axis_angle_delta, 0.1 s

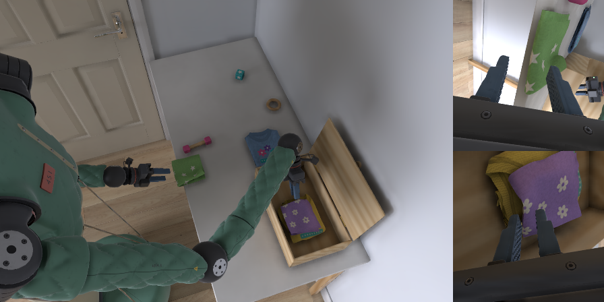R 861 -67 869, 0 -56 -83, 0 -83 56, 19. L 400 201 791, 88 0 -47, 47 0 88, 48. Base. Camera 451 -537 2155, 14 49 -86, 96 -29 -1

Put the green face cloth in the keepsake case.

right position: -0.2 0.0 1.3; rotation: -0.10 0.08 0.99 0.5
left position: 0.0 0.0 0.0; rotation: 1.00 0.05 0.04 0.1
base: 0.0 0.0 0.0
